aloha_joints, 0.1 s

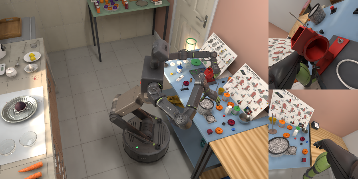R joints 97 53 -66 120 -105 98 -118, 450 -198 301, 0 0 -100, 100 0 0, 96, tips 15 -12 123, 21 106 124, 4 106 125, -13 107 122, -28 104 102. L joints 64 40 -46 42 95 -80 -90, 605 361 47, 17 3 -99, -22 98 -1, 6, tips 18 -31 107, 18 -60 108, 6 -44 65, -10 -42 57, -22 -41 52. Torso joints 344. Base. Camera 40 -1360 1569, -9 69 -72, 99 13 0
[1.116, 0.701, -0.808, 0.740, 1.651, -1.389, -1.565, 0.06, 0.018, -0.031, 0.107, 0.018, -0.060, 0.108, 0.006, -0.044, 0.065, -0.010, -0.042, 0.057, -0.022, -0.041, 0.052, 1.695, 0.921, -1.146, 2.091, -1.841, 1.718, -2.058, 1.00, 0.015, -0.012, 0.123, 0.021, 0.106, 0.124, 0.004, 0.106, 0.125, -0.013, 0.107, 0.122, -0.028, 0.104, 0.102, 0.344, 0.000, 0.000, 0.000]

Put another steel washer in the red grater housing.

[1.118, 0.686, -0.808, 0.706, 1.647, -1.384, -1.588, 0.00, 0.018, -0.034, 0.105, 0.019, -0.055, 0.105, 0.006, -0.044, 0.065, -0.010, -0.042, 0.057, -0.021, -0.040, 0.053, 1.695, 0.921, -1.146, 2.090, -1.841, 1.717, -2.058, 1.00, 0.015, -0.012, 0.123, 0.021, 0.106, 0.124, 0.004, 0.106, 0.125, -0.013, 0.107, 0.122, -0.028, 0.104, 0.102, 0.344, 0.000, 0.000, 0.000]
